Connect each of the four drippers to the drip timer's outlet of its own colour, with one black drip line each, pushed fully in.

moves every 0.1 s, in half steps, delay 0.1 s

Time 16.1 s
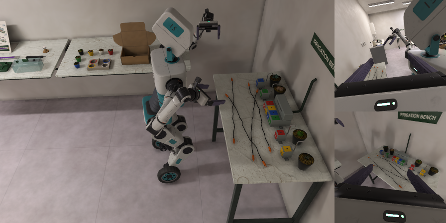C545 R555754537569550553554512417128e467783508 L558740664487508401401503513128e536801750

hold
B500500498
B500500493
B500500486
B500500479
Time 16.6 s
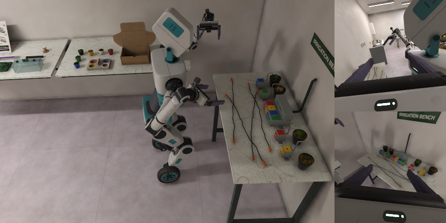C545 R554754537570550552554512417128e466783508 L558740663486508401401503514128e537801749

B500500473
B500500466
R497500499 B500500460
L499500498 B500500454
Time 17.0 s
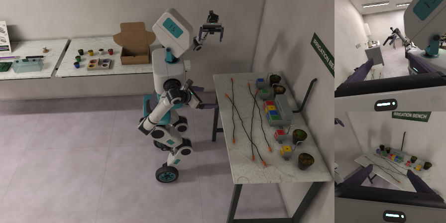C545 R546754531573550546547512413128e456783510 L560740657479508403402503522128e545801744

B500500448
B500500442
B500500438
B500500434
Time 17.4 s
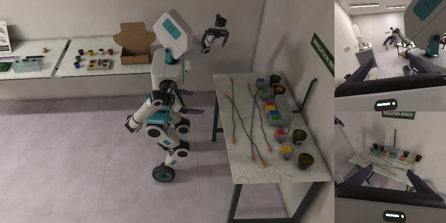C545 R526754521580550532531512406128e437784515 L562740642462508408408503539128e561801733

B500500429
B500500425
L499500498 B500500423
B500500420
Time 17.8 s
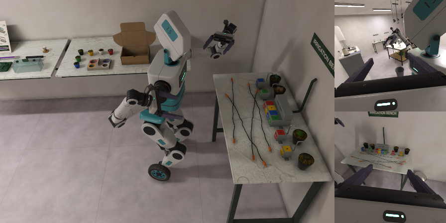C545 R499754513586550514509512401128e412784526 L562740623442508419419503558128e580801713

B500500418
R497500499 B500500417
B500500416
R500500500 L500500500500500500500 B500500416
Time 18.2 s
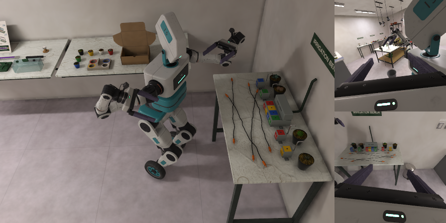C545 R468754511586550492484512402128e387784546 L556740603424508436436503576128e596801685

B500500416
B500500417
B500500418
B500500420
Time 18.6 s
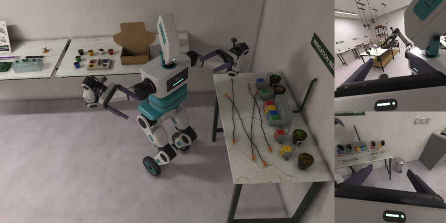C545 R441754517583550473463512408128e367784572 L546740586411508454454503589128e604801654

B500500423
B500500426
B500500430
B500500434
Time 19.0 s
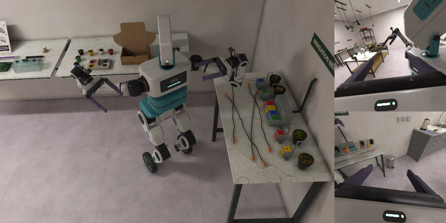C545 R411754531573550453440512421128e355784600 L531740570403508479479503598128e605801624

B500500439
R502500499 L502500499 B500500443
B500500448
B500500454
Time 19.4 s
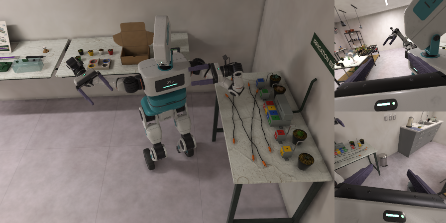C545 R395754543564550442428512431128e350784624 L520740563400508495495503600128e600801600

B500500461
B500500467
L503500501 B500500473
R502500499 B500500480
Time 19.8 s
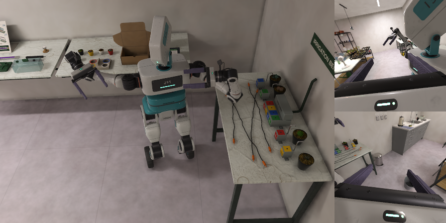C545 R383754555556550433420512442128e350784640 L510740558401508508509503600128e595801585

B500500487
R501500497 B500500494
B501500501
B502500509
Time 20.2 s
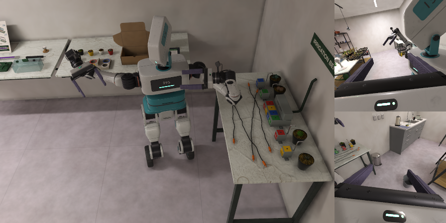C545 R381754558554550432418512444128e350783645 L507740557401508512512503599128e593801580

B504500518
B506500526
R502500499 L502500499 B508500533
B510500540
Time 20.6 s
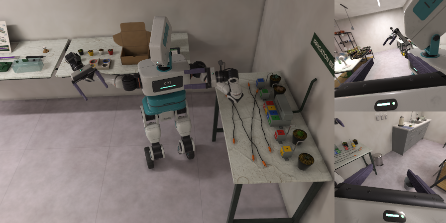C545 R386754550558550435421512439128e350783637 L513740557400508505506503600128e596801584

R502500499 B511501548
B513501555
R502500499 B514501561
B516501566
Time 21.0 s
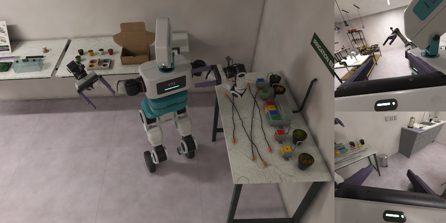C545 R402754532567550445431512428128e352783614 L526740558401508490490503599128e603801597

L501500502 B517501570
R502500499 B517501574
L500500500500498500500 B518501578
B519501581
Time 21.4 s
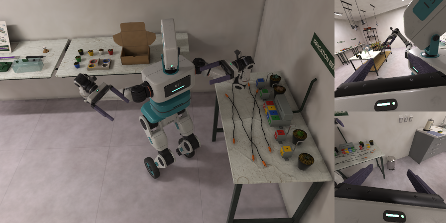C545 R428754511577550461449512415128e362783582 L543740563405508469469503595128e610801617

L502500499500500500500 B519502582
B519502583
B520502583
B520501582
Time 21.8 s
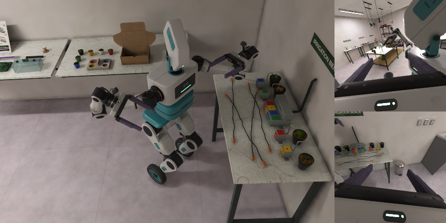C545 R463754494585550481472512405128e381783546 L562740574416508446446503584128e614801643

B519501580
B518501577
B517501574
B516501570
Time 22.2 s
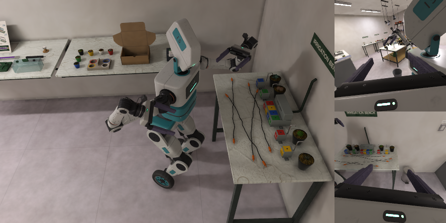C545 R496754487587550499492512401128e408783518 L576740586430508429429503571128e610801667

B515501565
B514501560
B513501554
B511501547
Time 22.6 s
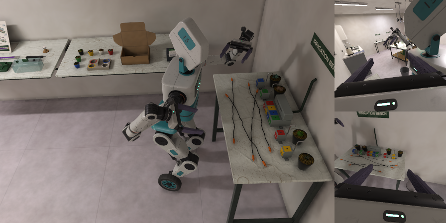C545 R527754487585550517512512401128e435783500 L585740600445508417417503555128e603801687

B509500540
L497500499 B508500533
R497500499 B506500525
R497500499 B504500516
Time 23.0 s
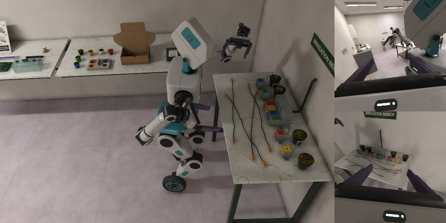C545 R548754491582550528525512404128e454783491 L590740610457508410410503543128e597801698

L499500498 B502500508
hold
hold
hold
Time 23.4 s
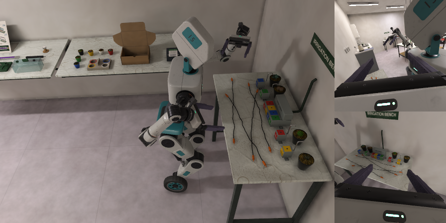C545 R551754492581550530527512405128e459783489 L591740612459508409409503541128e595801700

hold
R500502500500500500460 L502502499500500500460
R505510502502496499460 L507510502504500499460
R513522506504490499460 L516524503509498495460
R525542510503480497500 L530544501516496492500
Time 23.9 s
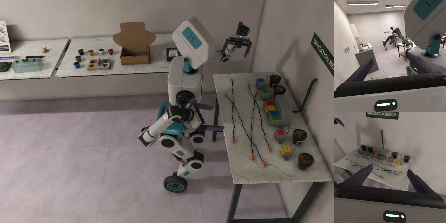C545 R551755492581549531528513405128e458784489 L592741612459509409409503542128e595801700

R535558515502472495460 L542560504523494487460
R540564517500468496460 L548568508527494486460
R540566515497468497460 L548570510529492485460
R542564514490470497460 L549572512529492487460
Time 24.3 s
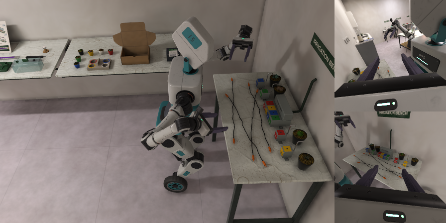C545 R558766495575546547546513412078e461790487 L600753613464526411408505539072e595798702

R542562514484472497467 L548570514529494487473
R541562512478474499500 L546568515529494487500
R542560510475476501500 L542566516529494485500
R542558510474480503500 L541564519529494485500
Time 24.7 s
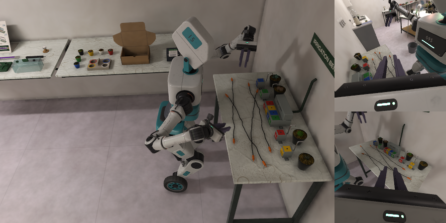C545 R567780498564551557565503424024e467790483 L610768615471548417407506536023e595795703

R542556510472482504500 L541562519529496487500
R540552511470484505500 L541560519529496487500e500474506
R541552508468486506500 L539560518529496487500e498466511
R541548508469490507500 L536558521529494487500e495466515
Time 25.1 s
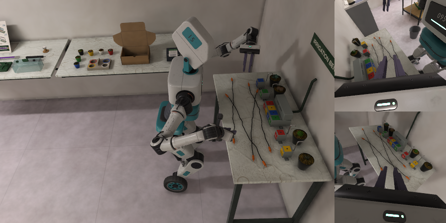C545 R576792500554564554576491435024e476787478 L619782619480567429406508534023e595791703

R540548509469490507500 L536556523529496487500e500472504
R539546507469490509500 L536554523531496486500e502474499
R538544505467490510500 L534554522531496486500e501474502
R538544505467492510500 L532554522529496487500e499476498
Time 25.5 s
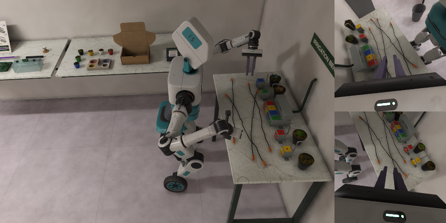C545 R585803502546579542582481445024e487783473 L627794624489583446406509533023e595785705

R538542505468492512500 L532552522529498487500e502478495
R538542505468494512500 L530550523529498487500e502476495
R536540506468494512500 L529548521529498487500e504482492
R532538505469494514500 L527546522529498487500e506488487
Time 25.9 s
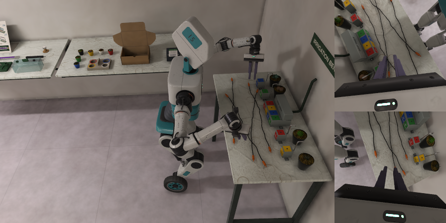C545 R594812503536590523587477456024e502781470 L634806629498594465407511534023e595780704

R533536503469494514500 L527544522529500487500e507486485
R533536503469494514500 L525544521531500486500e504480488
R531534503467494514500 L523542521531500486500
R530534501468494516500 L523542521529500487500
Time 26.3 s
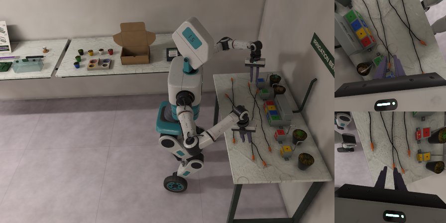C545 R601821504525597503591477466024e520780470 L640816634508599487408512536023e597776701

R529532502470496516500 L522542519529500487500
R527532503470496516500e577494524 L520540518529500487500e509488478
R524530502470496516500e575492530 L519538516529502487500e508482476
R523528500470494518500e572494533 L520536518529502487500e508488476
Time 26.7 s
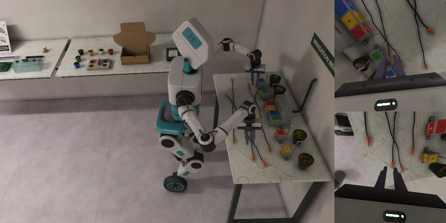C545 R607828504513597480595482474024e538779475 L645825638518598510409513539023e599775697

R522528501470496518500e570490538 L517536517529502487500
R520530501472496517500e564484540 L514534514529502485500
R516528498472496517500e560484542 L511534513527502486500e510498469
R512526498473496519500e555484544 L511532513527502486500e509488467
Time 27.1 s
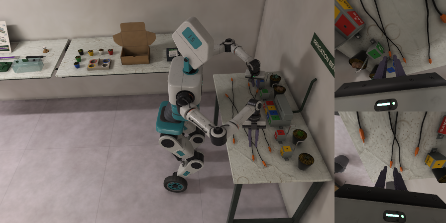C545 R612834504502591460598490481024e554777483 L648833642528591530411513543023e601774690

R507524497475496518500e550484543 L511528511525504486500e507490467
R506518498481498511500e536488534 L507520506518502491500e507502472
R504510499488498507500e521490522 L503512503511502496500
R500506500 L501506502506500498500
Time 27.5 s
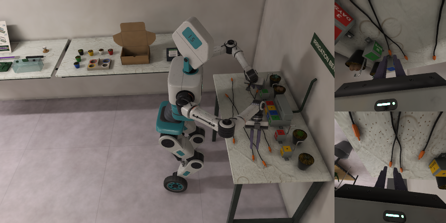C545 R614839504492582443599499484024e564774492 L651839644537581545413513547023e603773684

R500502500 L499502503502500499500
L500500500
hold
hold
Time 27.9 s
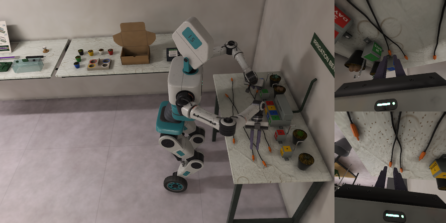C545 R614840503491581441599500485024e565773493 L651840644537580547413512548023e603773683

hold
R499512492500502500500e501492502 L504512505
R497526486500504500500e497492499 L511524513500502500500
R497538480500504500500e498488501 L518538521
R497544475501504502500e497494499 L519544523499504498500
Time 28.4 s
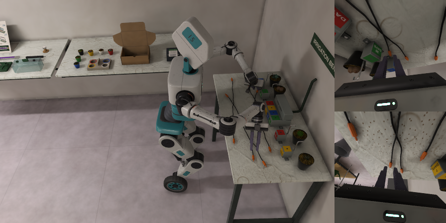C545 R614842502490581442599500483024e565772493 L651841645537580547413512548023e603774683

R499538479 L515540518
R498530488 L508528510
R497520493 L504520505
R499514496 L503512503
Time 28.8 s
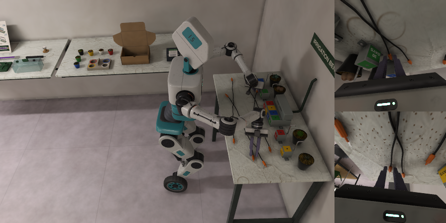C545 R613851498488581442598501481024e565773493 L655850649539580546414513550023e603778686

L503506501
hold
R500506500500500500477 L500506500500500500477
hold
hold
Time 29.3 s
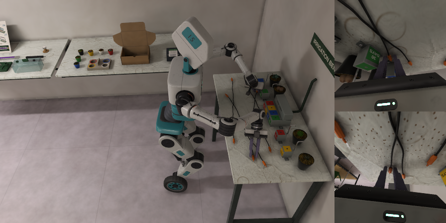C545 R613852497489581442598500481023e565774492 L655851649539579546414513550023e603779686

hold
R499506498
L503504501
hold
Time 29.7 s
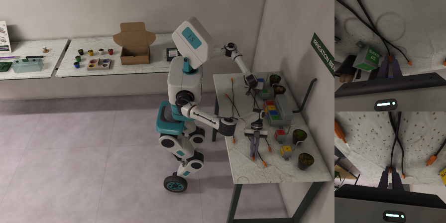C545 R613852498489581442598500481012e565774492 L655851649539579546414513550012e603779686

hold
R500494500502502499500 L502494499
R501478502504502499500 L501480497496498500500
R500454504509506495500 L499460492489492498500
R498436511513508489500 L496446489483486496500
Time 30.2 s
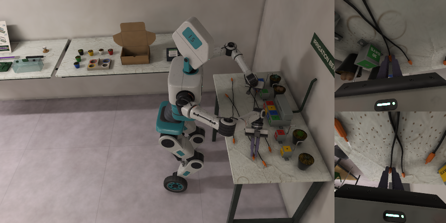C545 R613849498489582444598499480012e564773492 L655849649539580545414515548012e602778686

R500430517516510486500 L493440486478484493500
R501432521518512485500 L491440482474482493500
R503436526520514484500 L489446476472480493500
R506442532522514483500 L489450470474480493500
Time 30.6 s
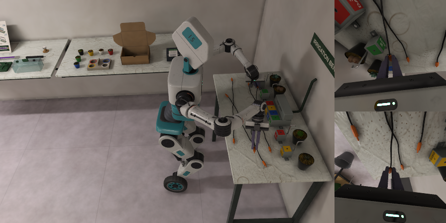C545 R613834502495589455596491472012e558767487 L654836645538586535410526533012e601773691

R510450539522514483500 L487458466474480493500
R514458544520514484500 L486462463474480493500
R520466548520512484500 L485468461472480493500
R526474548522512483500e499488503 L486472456472480493500
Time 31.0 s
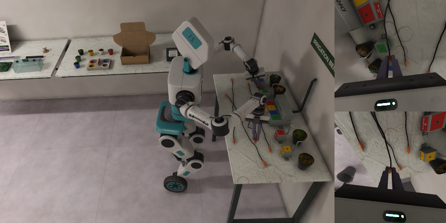C545 R615825509501595468591486461012e554764486 L651828639538589525408535516012e600770693

R532482546522514483500 L488478456472480493500
R536488544521514482500 L489482453474482493500
R541494540521512482500 L489488453474482493500
R543496535521512482500 L491490454472480493500
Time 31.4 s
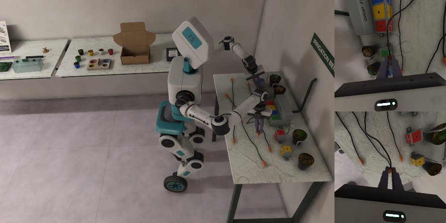C545 R623820520513598484584481449012e554763486 L648822628541591510409541492012e600770693

R543500531522512483500 L496492455472480493500
R544502526520512484500 L498494456474482493500
R544502522519514482500 L500496455473482491500
R544504520521514482500 L503498456471480492500
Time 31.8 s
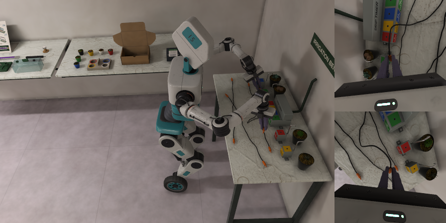C545 R632820527524597497576480438012e555765486 L647820618545589498415542470012e600772692

R542504516521512482500 L506500459472480493500
R544504514521512482500 L511504462472482493500
R543504512521512482500 L517504466472482493500
R540506511521514482500 L519504471474480493500
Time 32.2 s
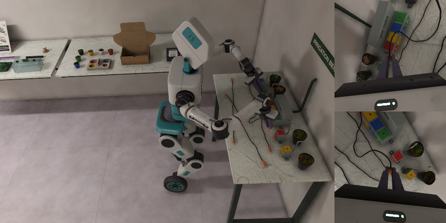C545 R642821530537592509566480428012e554768484 L649821609551585487423538449012e601775691

R538506509521514482500 L523506476473480491500
R535506508521512482500 L524508478471482492500
R535506508522512483500 L525506482471482492500
R534506506520512484500 L524508485474480493500
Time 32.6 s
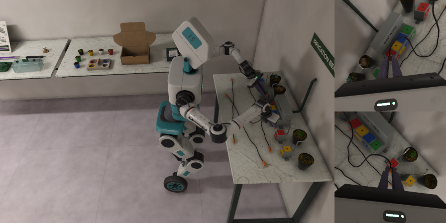C545 R650822532550584519557484419012e552773482 L654822604558578477434529431012e601780692

R532508505519514482500 L523510487474480493500
R530508506521514482500e486516490 L522508490471480492500
R527508505521512482500e483516489 L521508492471480492500e494526513
R527508503521512482500 L521510494474480493500
